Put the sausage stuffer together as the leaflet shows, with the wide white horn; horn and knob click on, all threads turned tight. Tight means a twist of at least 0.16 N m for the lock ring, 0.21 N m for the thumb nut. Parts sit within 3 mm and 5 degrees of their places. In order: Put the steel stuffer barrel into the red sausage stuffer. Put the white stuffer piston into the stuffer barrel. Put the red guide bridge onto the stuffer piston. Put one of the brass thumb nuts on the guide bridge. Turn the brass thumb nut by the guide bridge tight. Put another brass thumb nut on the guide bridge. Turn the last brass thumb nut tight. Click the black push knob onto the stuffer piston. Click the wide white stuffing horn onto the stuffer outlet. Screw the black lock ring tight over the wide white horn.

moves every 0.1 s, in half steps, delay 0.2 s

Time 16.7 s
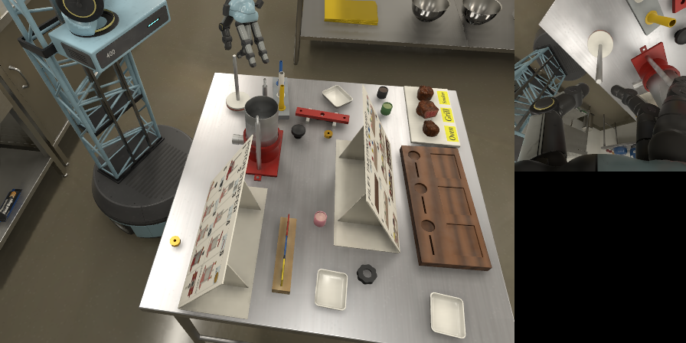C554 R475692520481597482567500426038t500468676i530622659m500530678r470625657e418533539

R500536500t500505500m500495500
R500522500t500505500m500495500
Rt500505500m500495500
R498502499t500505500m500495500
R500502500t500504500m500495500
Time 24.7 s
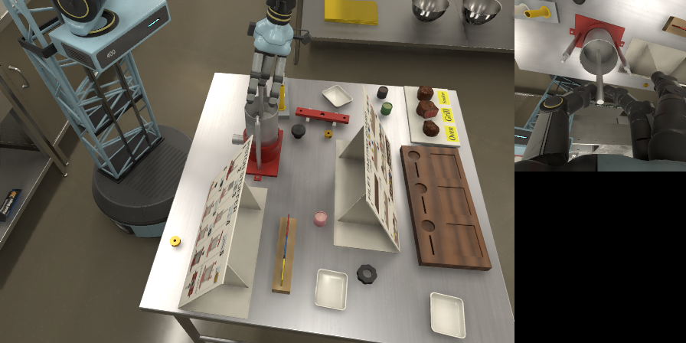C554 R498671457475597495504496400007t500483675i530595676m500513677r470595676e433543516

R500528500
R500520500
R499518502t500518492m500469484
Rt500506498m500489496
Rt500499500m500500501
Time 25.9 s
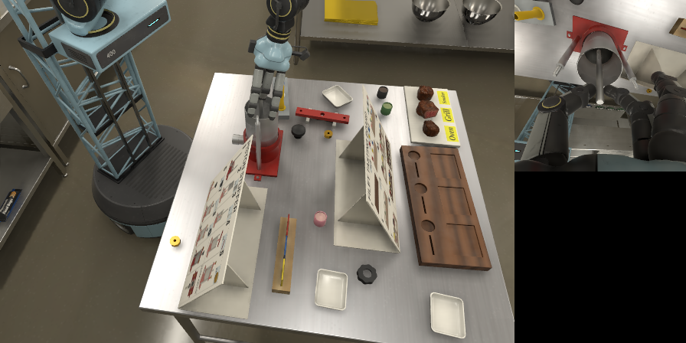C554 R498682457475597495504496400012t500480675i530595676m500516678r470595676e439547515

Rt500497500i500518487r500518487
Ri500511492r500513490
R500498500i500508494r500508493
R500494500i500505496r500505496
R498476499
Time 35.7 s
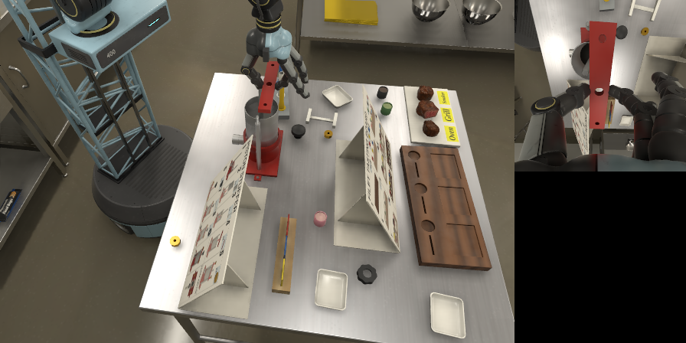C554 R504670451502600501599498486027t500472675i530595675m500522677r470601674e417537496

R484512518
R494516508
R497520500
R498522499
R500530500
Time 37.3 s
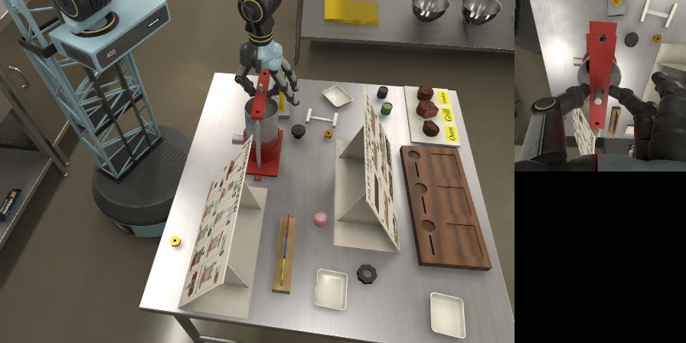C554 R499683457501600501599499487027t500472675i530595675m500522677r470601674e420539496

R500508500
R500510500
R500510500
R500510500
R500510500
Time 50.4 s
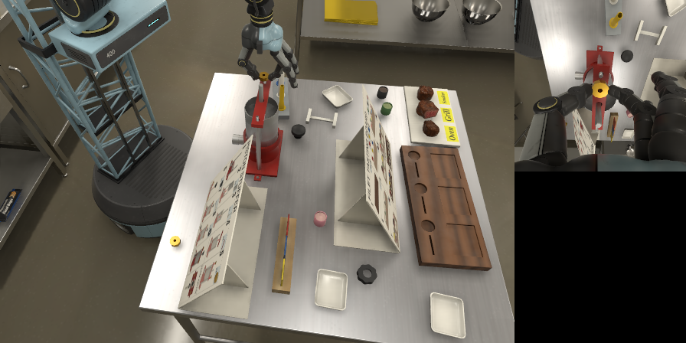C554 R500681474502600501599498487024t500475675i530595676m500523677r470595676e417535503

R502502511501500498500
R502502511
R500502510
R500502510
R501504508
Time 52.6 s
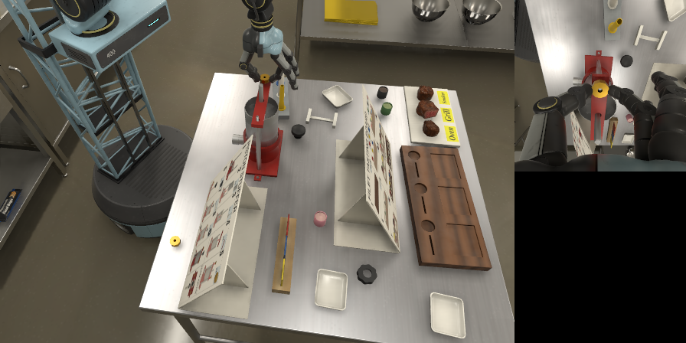C554 R501686477504600502599497487024t500475675i530595676m500522677r470595676e420536503

hold
Rt500518493m500469486
Rt500506498m500489496
Rt500499500m500500501
Rm500501500
R500500500498500506500
R502498497497500508500t500499500m500500499
R512498479t500497500m500502500
R519498470499500502500m500502500
R519500508t500498499
R513500561t500500499
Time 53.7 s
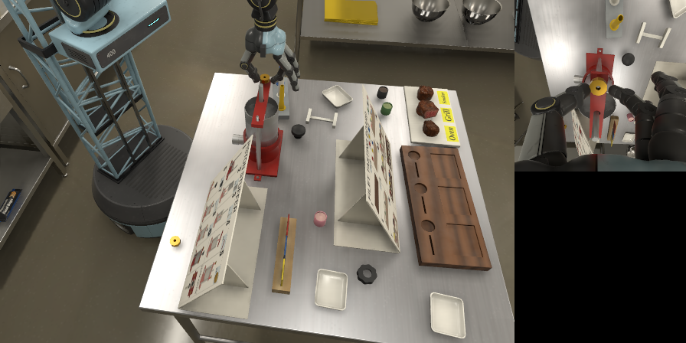C554 R502686475500600500599500487032t500470675i530595676m500525678r470595676e421538503

R486498571t500503499
R464500533t500506499
R458500462t500503500i500510495m500502500r500510495
R476498424t500501501i500516491r500519489
R515500432t500500501i500517490r500519489
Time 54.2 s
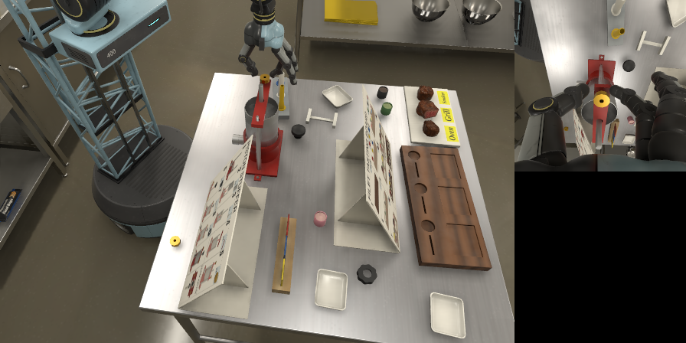C554 R499686483500600500599500488034t500469675i530595676m500527678r470595676e420536507

R540502472i500513492m500494499r500513492
R541500535i500510493m500498500r500510493
R522500575t500499500i500509494r500508494
R484500570t500501500i500508494r500507495
R462500532t500505499m500501500
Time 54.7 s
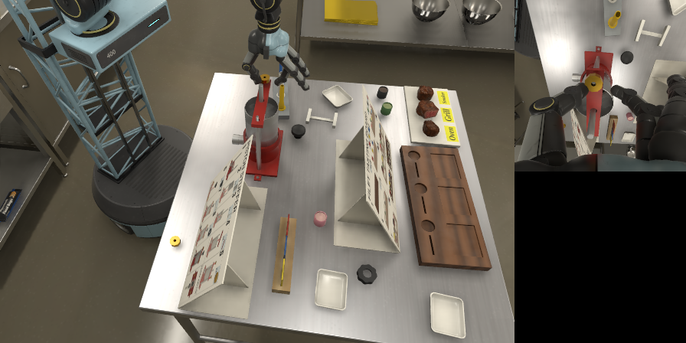C554 R504686474500600500599500487038t500467676i530615664m500529678r470616664e423538502

R460500466r500502498
R476498424t500501500i500502498r500502498
R515502432
R540502472m500494499r500505496
R541500535
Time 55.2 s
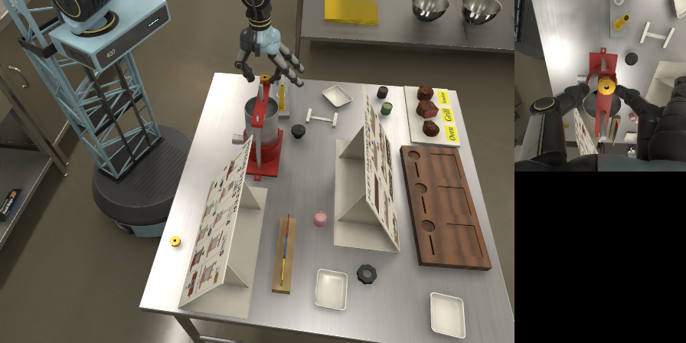C554 R498685476500600500599500488043t500468676i530623658m500535679r470621660e419536504

R522500575m500499500r500502498
R485500568
R462500532t500505499
R459500465
R476498424t500501500
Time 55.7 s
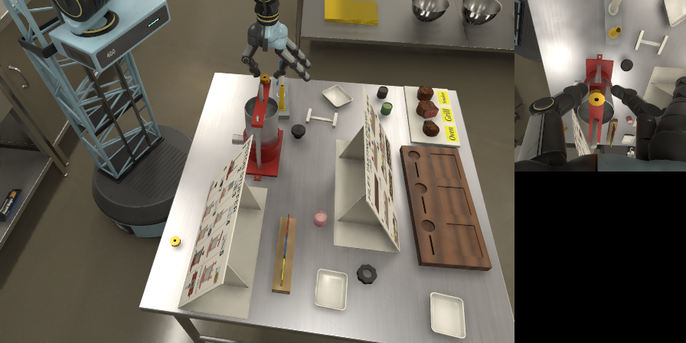C554 R503686483500600500599500488040t500466676i530624657m500529678r470624657e422537506

R515500432
R540502472m500494499
R541500535
R522500575m500499500
R485498568
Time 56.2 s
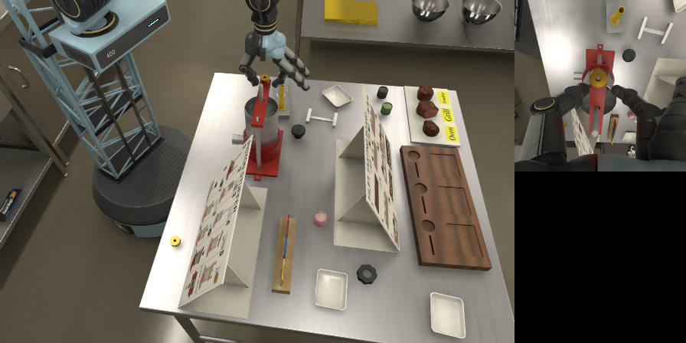C554 R503686473500600500599500487038t500468676i530624657m500530678r470624657e422538502

R462500532t500505499
R459500465
R476500424t500501500
R515500432
R540502472
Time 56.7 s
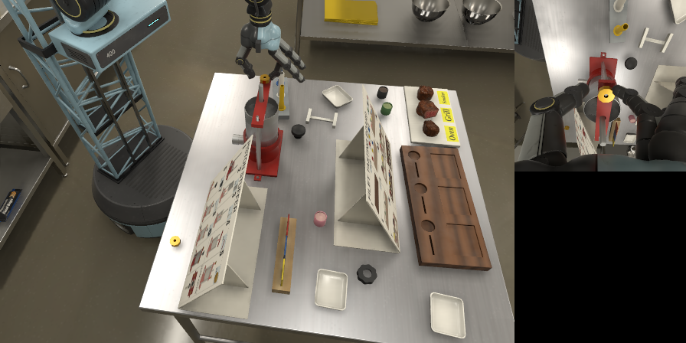C554 R498686481500600500599500488040t500468676i530624657m500532679r470624657e419536506

R541500535
R522500575
R485498568
R462500532t500505499
R459500465
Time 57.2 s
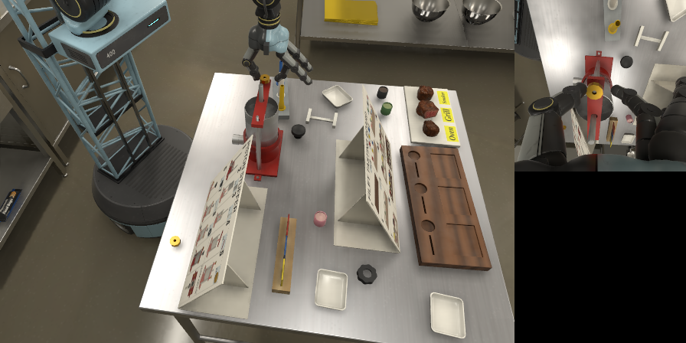C554 R504686481500600500599500488041t500465677i530624657m500529678r470624657e423538504

R476498424
R515500432
R540502472
R541500535
R522500575
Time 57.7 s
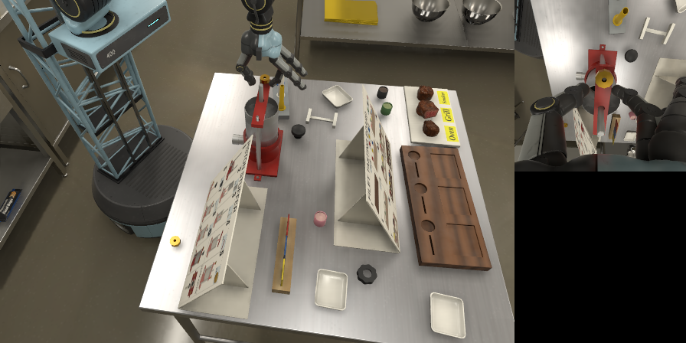C554 R500686472500600500599500488038t500468676i530624657m500530678r470624657e420537502

R485500568
R463500530
R459500465
R476498424
R513500433
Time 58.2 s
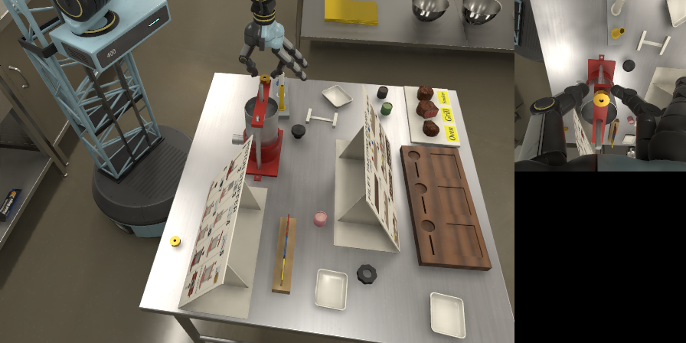C554 R499686483500600500599500488038t500468676i530624657m500529678r470624657e421536506

R540502472
R541500535
R522500575
R485500568t500501500
R463500530t500505499
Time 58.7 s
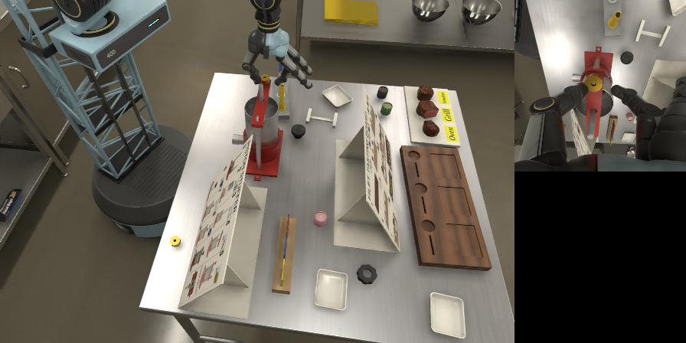C554 R504686474500600500599500487039t500467676i530624657m500530678r470624657e423538502

R459500465
R476498424t500501500
R513500433
R540502472
R541500535
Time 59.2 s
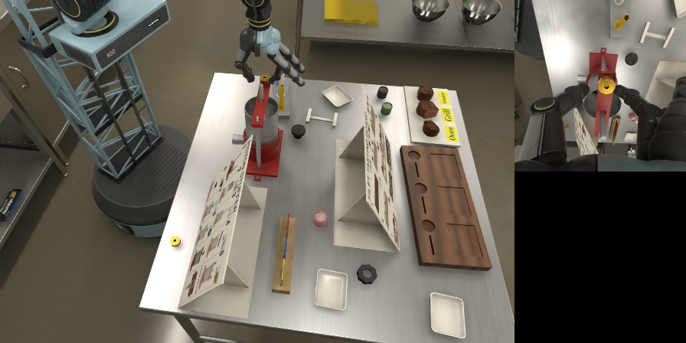C554 R498686474500600500599500488041t500468676i530624657m500532679r470624657e419536504

R522500575
R485500568
R462500532t500505499
R459500465
R476498424
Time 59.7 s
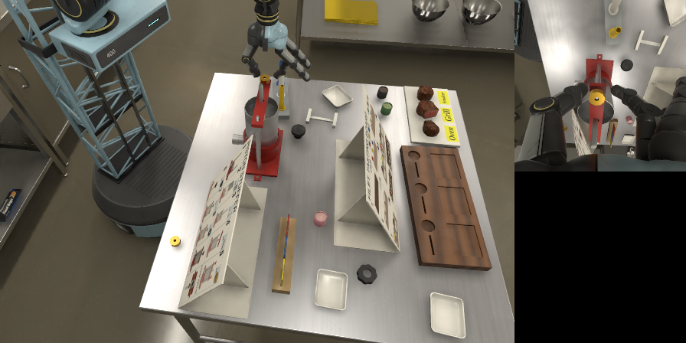C554 R502686483500600500599500488039t500467677i530624657m500529678r470624657e422537506

R515500432
R540502472
R541500535
R522500575
R485500568
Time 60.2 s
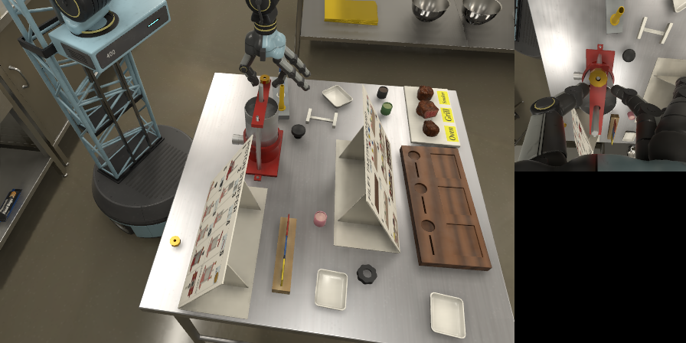C554 R503686473500600500599500487038t500468676i530624657m500530678r470624657e422538501

R462500532t500505499
R459500465t500502499
R476498424
R515500432
R538502464
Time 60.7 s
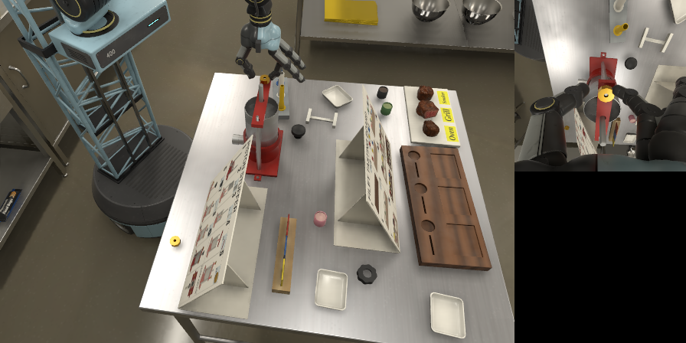C554 R498685479501600500599499488043t500469676i530624657m500535679r470624657e419536506

R536500494
R517500500
hold
hold
R506500543
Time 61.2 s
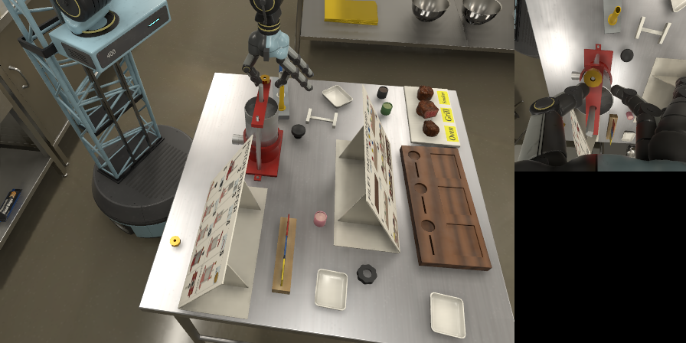C554 R504686472500600500599500487037t500469676i530624657m500529678r470624657e423539501

R506500578
R483498574
R462500532
R459500465t500502500
R477500422
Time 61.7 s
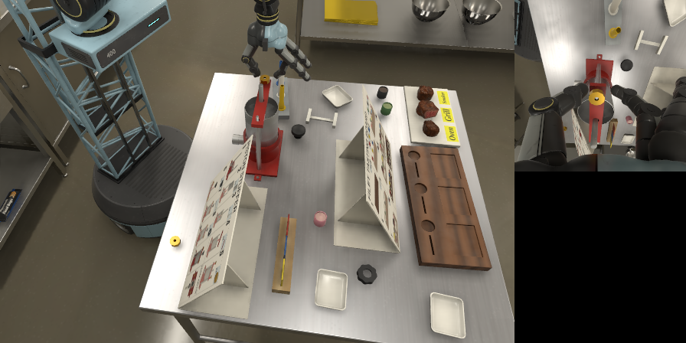C554 R502686483500600500599500488039t500467676i530624657m500529678r470624657e422537506

R516500433m500497499
R540502472m500494498
R541500535m500498499
R522500575
R485498568
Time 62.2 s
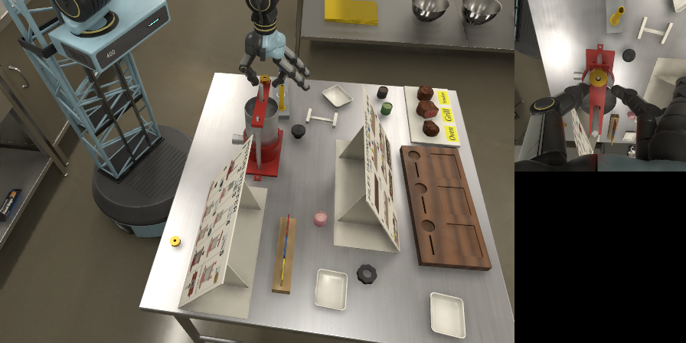C554 R503686473500600500599500487038t500468676i530624657m500529678r470624657e421538501

R462500532t500505499
R459500465
R476500424t500501500
R515500432m500498500
R540502472m500494499
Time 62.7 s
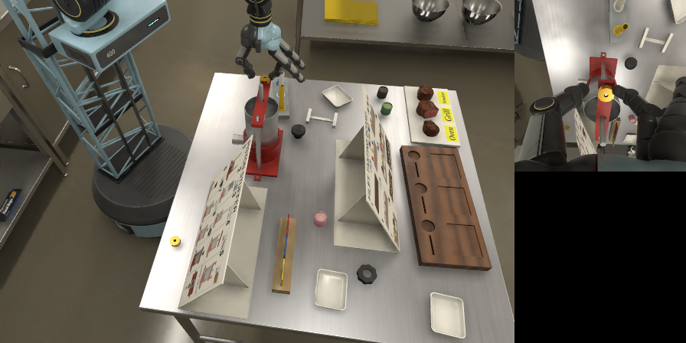C554 R498685479501600500599499488043t500468676i530624657m500535679r470624657e419536505

R541500535m500498500
R522500575
R485498568
R463500530t500505499
R459500465
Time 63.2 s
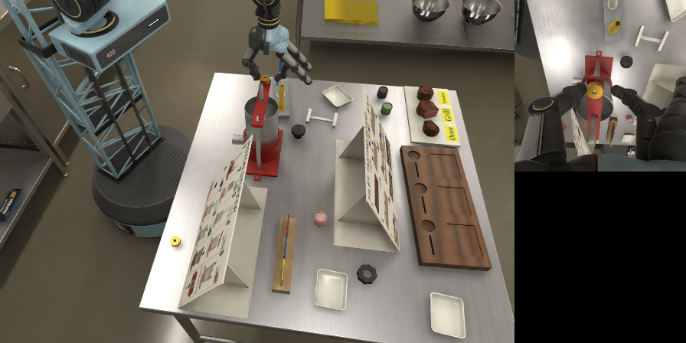C554 R504686481500600500599500488041t500465677i530624657m500529678r470624657e423538504

R476498424t500501500e494502478
R513500433m500498500e516514477
R540502472m500494499
R541500535m500498500
R522500575
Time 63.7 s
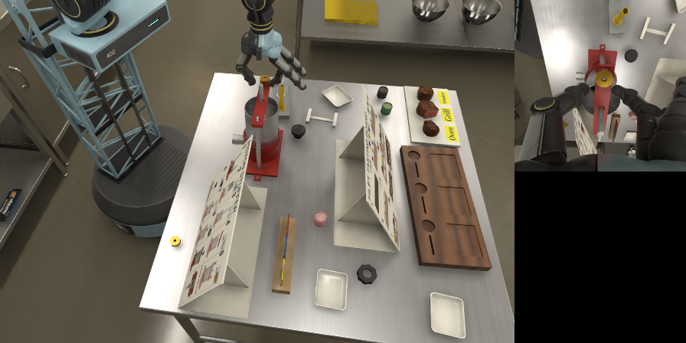C554 R500686472500600500599500488039t500468676i530624657m500530678r470624657e420537503

R484500570
R462500532t500505499
R459500465500502500500
R476498424
R515502432m500498499
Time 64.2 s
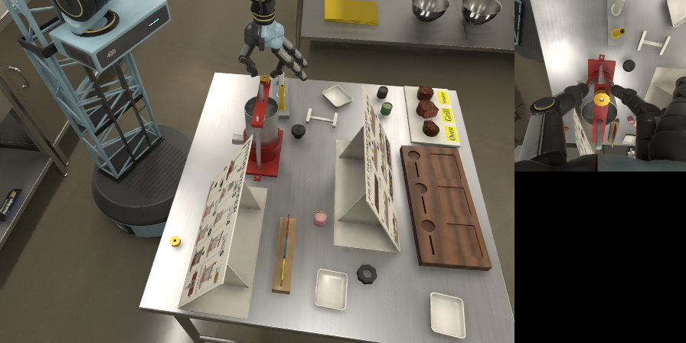C554 R499686483500600500599500488038t500468676i530624657m500529678r470624657e421536507

R538502471t500500499m500494498
R541500535t500499500m500498499
R524500576t500499500
R485500568t500501500
R462500529t500505499
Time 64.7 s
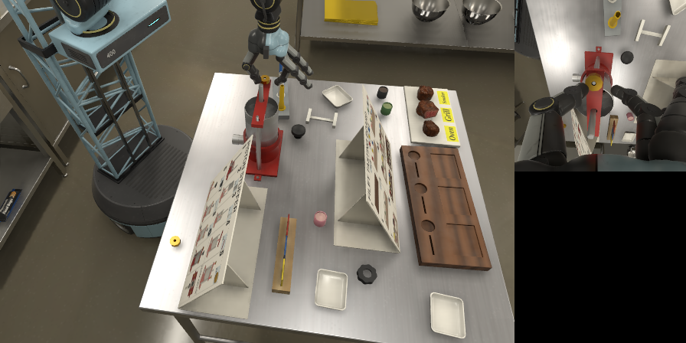C554 R503686474499600500599501487039t500467676i530624657m500529678r470624657e423538503

R459500465
R476498424t500501500
R515502432m500498500
R538502471m500494499
R542500538m500498500
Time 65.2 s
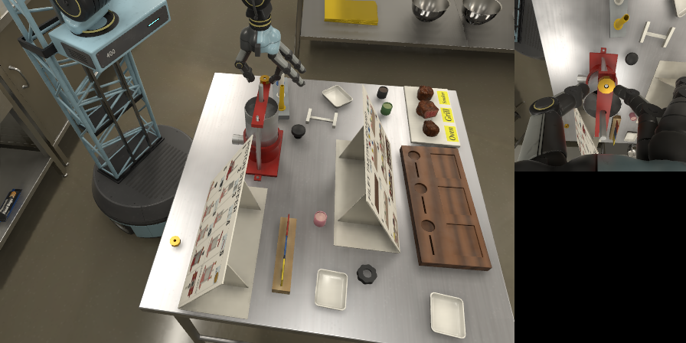C554 R498685476500600500599500487043t500468676i530624657m500534679r470624657e420536505

R523500578
R485500568
R462500529t500505499
R458498462
R476498424t500501500
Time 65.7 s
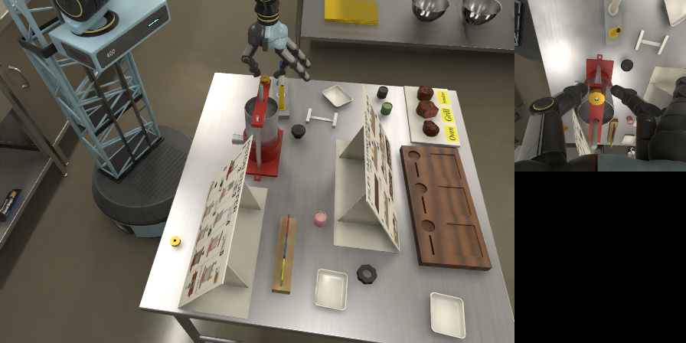C554 R502686483500600500599500487039t500467676i530624657m500529678r470624657e423537507

R515502432
R540502472
R541500535
R522500575
R484500570
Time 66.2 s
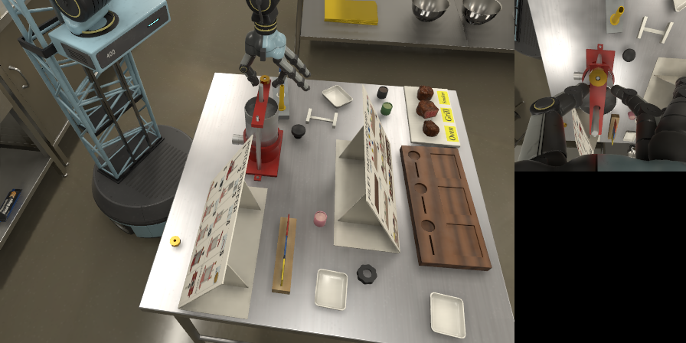C554 R501686472500600500599500487038t500468676i530624657m500530678r470624657e422538502

R461500531t500505499
R459500465
R476498424t500501500
R515502432
R538502471
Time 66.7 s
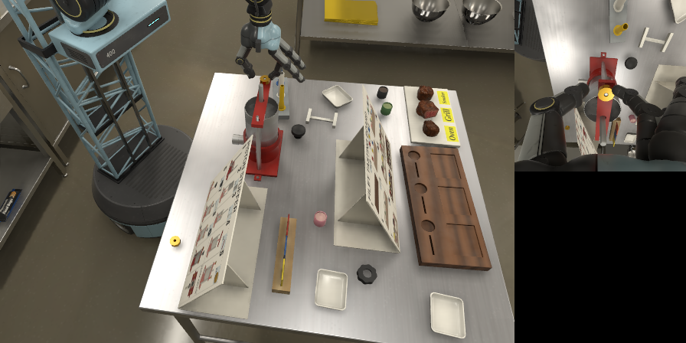C554 R498685479500600500599500487043t500468676i530624657m500535679r470624657e420536506

R541500535
R522500575
R485500568
R462500532t500505499
R459500465
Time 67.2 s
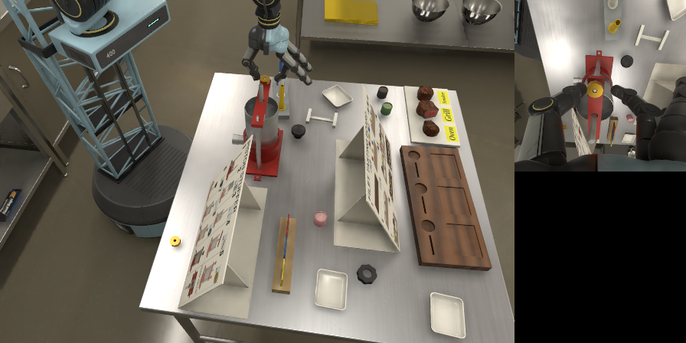C554 R504685481500600500599500487041t500465677i530624657m500529678r470624657e423538505

R474498427500498500500
R498502444502486501500m500497499
R508506489502472501500m500493499
R516504522500464500500m500498500
R519502526498466499500t500502500m500498500
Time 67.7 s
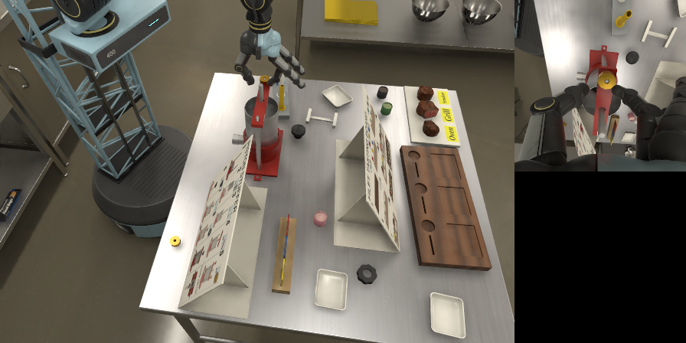C554 R498686474500600500600500494039t500468676i530624657m500530678r470624657e419536503

R511502515500478500500t500505500m500499500
Rt500505500
Rt500505500
Rt500505500
R500500500t500505500
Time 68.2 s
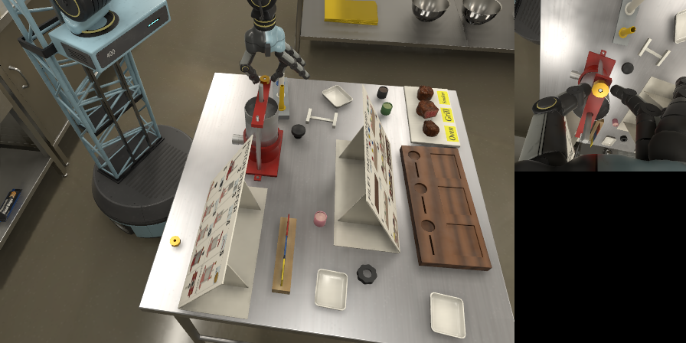C554 R501686478500600500599500513033t500472676i530624657m500529678r470624657e421537502

Rt500502499m500496499
Rt500510496i500496504m500483494r500496504
Rt500519492i500493506m500469488r500493506
Rt500527488i500493506m500463482r500493506
Ri500492506r500492506
Rt500527488i500492506m500464483r500492506
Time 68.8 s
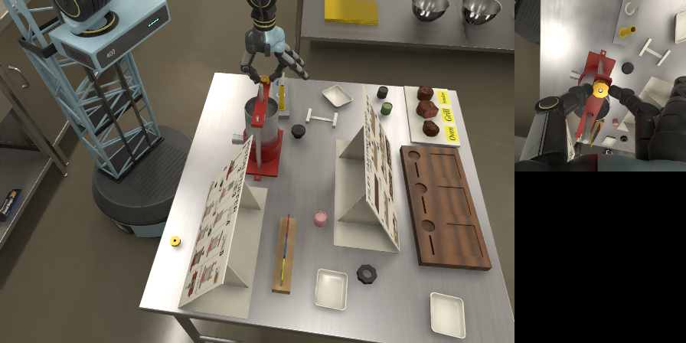C554 R501687478500600500599500513024t500476675i530621660m500523677r470621660e421537502

Ri500492506r500492506
R501498498500502500500i500492505r500492505
R501498498500516500500i500492505r500492505
R500498500500532500500
R500498500500540500500i500493504r500493504
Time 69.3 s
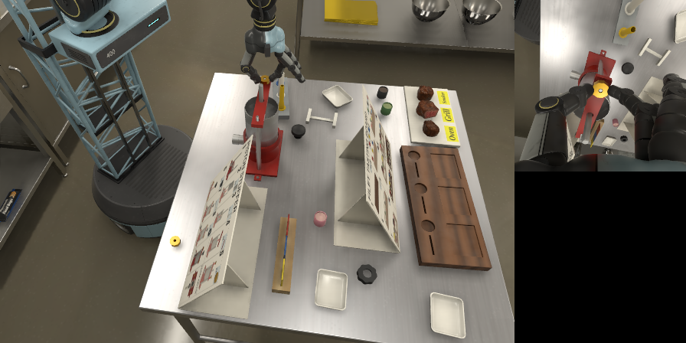C554 R501687478500600500599500513023t500477675i530610669m500523676r470610669e421537502

R501498498500542500500
R501498498499540502500
R501498498497542500500i500496502r500497501
R500498500498542499500
R501498498500540500500r500497501
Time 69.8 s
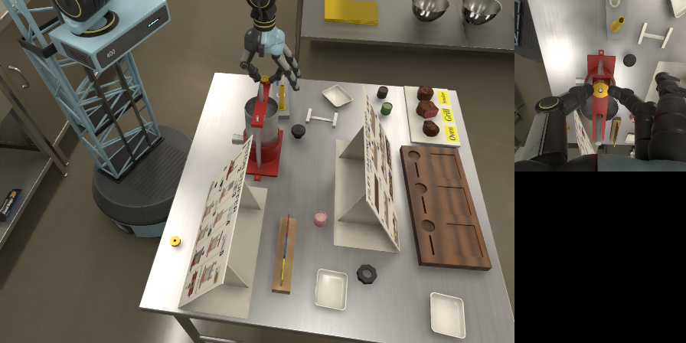C554 R501687478500600500599500485023t500477675i530601674m500523676r470601674e422537505

R501498498500526500500i500498501r500496501
hold
hold
Rt500520492m500472488
R501496498t500507498m500490497r500501500
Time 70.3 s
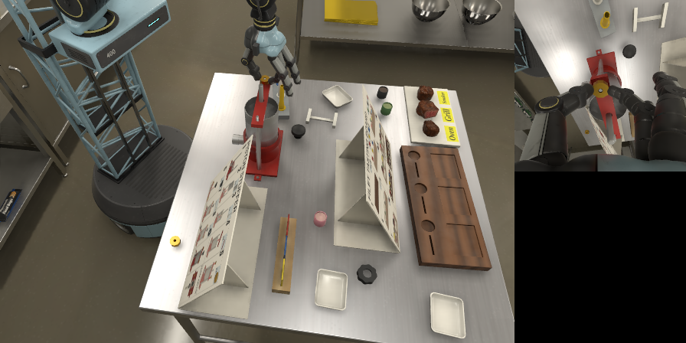C554 R501687478500600500591500458023t500477675i530597676m500523677r470595676e423537507

R501494498t500499500i500501500m500500501
Rm500501500
Rt500500499
R500492500t500500499i500499500m500501499
R500474500t500499499m500502499
R500450500i500501499r500502499
